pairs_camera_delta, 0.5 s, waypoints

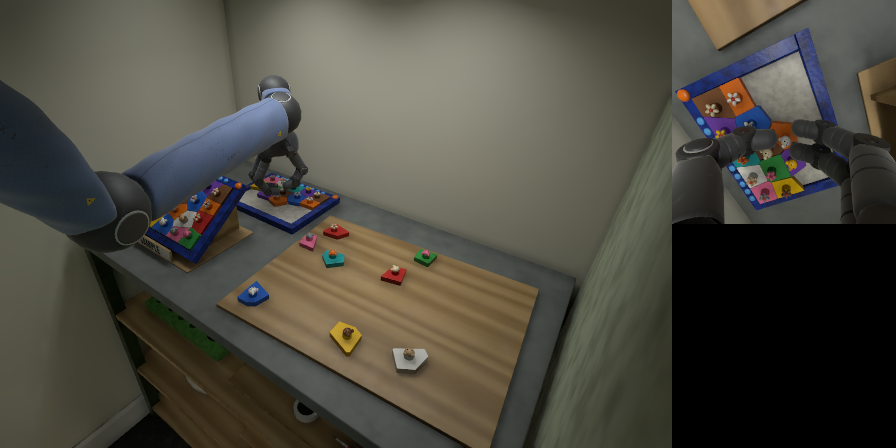R -152 -92 1074, -3 83 55, -88 24 -40, 14, tips 0 -19 159, 15 17 160, -15 17 160. Base. Camera 563, 2 -84 -54

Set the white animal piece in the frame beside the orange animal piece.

position x=+118 y=+91 z=-141 rotation rx=-0.6 ry=+4.6 rz=+2.8 grip=+1 thumb thumb_x=+0 thumb_y=+0 thumb_z=+0 index index_x=+0 index_y=+0 index_z=+0 middle middle_x=+0 middle_y=+0 middle_z=+0 | base forward=+0 left=+0 turn_left=+0.0
